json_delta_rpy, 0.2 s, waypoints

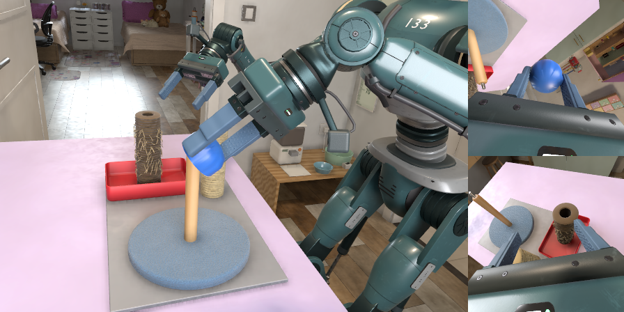R 562 -129 229, 65 46 -60, 57 -82 0, 95. L 616 287 283, 72 -17 -67, 64 55 54, 53. Base. Camera 734 687 466, -33 -85 -41, -94 33 8

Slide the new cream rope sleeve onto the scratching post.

{"right": {"position": {"x": -43.9, "y": 22.9, "z": 6.3}, "rotation": {"roll": -0.8, "pitch": 1.6, "yaw": -4.3}}, "left": {"position": {"x": 0.0, "y": 0.1, "z": 0.2}, "grip": 0.41}}
